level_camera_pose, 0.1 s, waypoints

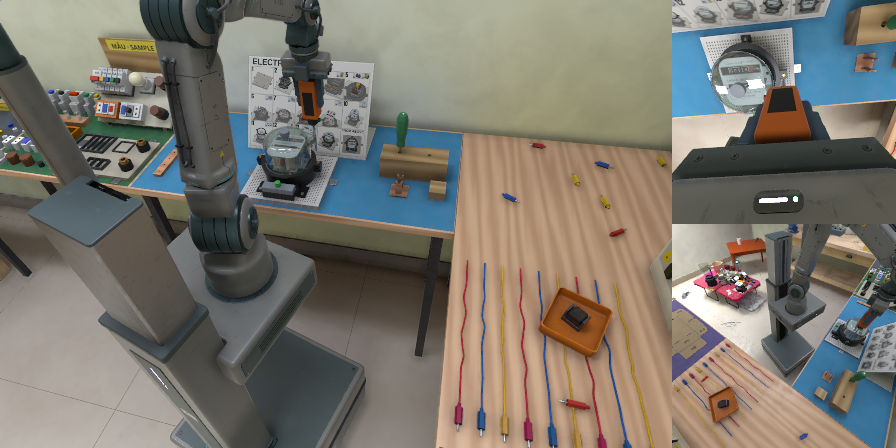R -97 558 975, 1 100 0, 97 -1 -25, 42. Base. Camera 824, -4 72 69, 100 6 0
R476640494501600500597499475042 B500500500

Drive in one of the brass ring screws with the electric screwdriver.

R474628494501600500597499475032
